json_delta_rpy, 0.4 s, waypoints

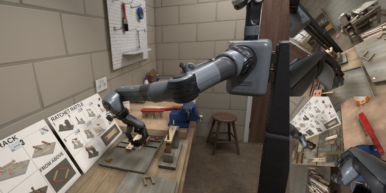R 367 31 210, -60 74 -29, 64 23 -73, 23, tips 17 27 123, 25 67 125, 6 67 124, -14 67 121. L 447 435 80, 0 1 -100, 86 51 0, 23, tips 17 -26 123, 25 -65 124, 6 -67 124, -13 -42 57. Base. Camera -35 1103 538, 52 -81 -28, -85 -53 -5

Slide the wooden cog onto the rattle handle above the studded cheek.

{"right": {"position": {"x": 0.0, "y": -0.2, "z": 0.0}, "grip": 0.25, "thumb": {"thumb_x": 0.0, "thumb_y": 0.6, "thumb_z": 0.0}, "index": {"index_x": -0.3, "index_y": 0.2, "index_z": 0.0}, "middle": {"middle_x": 0.0, "middle_y": 0.1, "middle_z": 0.0}, "ring": {"ring_x": -0.5, "ring_y": 0.6, "ring_z": 0.1}}, "left": {"position": {"x": -71.8, "y": -41.7, "z": 64.3}, "rotation": {"roll": -0.4, "pitch": 0.2, "yaw": -10.1}, "grip": 0.08, "thumb": {"thumb_x": 3.0, "thumb_y": -31.1, "thumb_z": -11.1}, "index": {"index_x": -1.0, "index_y": 17.0, "index_z": -5.0}, "middle": {"middle_x": 0.0, "middle_y": 16.1, "middle_z": -6.1}, "ring": {"ring_x": 0.1, "ring_y": -0.1, "ring_z": -0.2}}}
